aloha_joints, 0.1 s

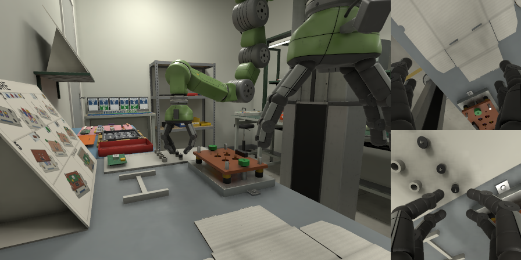R joints -15 -12 31 88 136 131 -1, 437 -88 50, 4 7 -100, -86 51 0, 33, tips 18 -25 147, 18 24 146, -18 24 147, -18 -24 147. L joints 32 -24 76 63 115 154 -131, 404 398 174, 0 0 -100, 83 -56 0, 126, tips 18 74 147, 18 -74 147, -18 -74 147, -18 74 147. Torso joints 771. Base. Camera 661 585 228, -38 -91 -16, -92 39 -1
[0.557, -0.416, 1.326, 1.101, 2.008, 2.685, -2.283, 1.00, 0.018, 0.074, 0.147, 0.018, -0.074, 0.147, -0.018, -0.074, 0.147, -0.018, 0.074, 0.147, -0.259, -0.203, 0.543, 1.530, 2.369, 2.286, -0.020, 0.26, 0.018, -0.025, 0.147, 0.018, 0.024, 0.146, -0.018, 0.024, 0.147, -0.018, -0.024, 0.147, 0.771, 0.000, 0.000, 0.000]

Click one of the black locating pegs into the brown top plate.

[0.556, -0.419, 1.343, 1.091, 2.000, 2.695, -2.292, 1.00, 0.018, 0.074, 0.147, 0.018, -0.074, 0.147, -0.018, -0.074, 0.147, -0.018, 0.074, 0.147, -0.261, -0.201, 0.541, 1.532, 2.365, 2.289, -0.021, 0.24, 0.018, -0.022, 0.147, 0.018, 0.022, 0.146, -0.018, 0.022, 0.147, -0.018, -0.022, 0.147, 0.768, 0.000, 0.000, 0.000]
